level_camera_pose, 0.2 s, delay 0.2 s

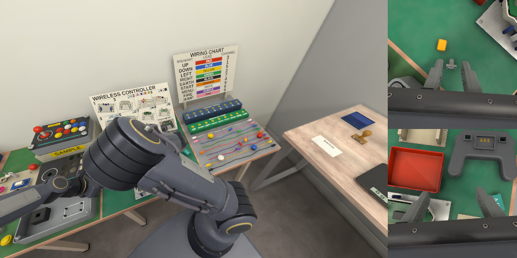R -133 633 416, -29 86 41, 82 0 58, 77. L -405 681 265, 26 86 43, 87 -1 -50, 30. Base. Camera 1527, 0 75 66, 100 0 0
R467658354471586541582500558077 L399670316526586543587499450030 B500500500

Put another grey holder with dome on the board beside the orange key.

R478660374468591527565500576082
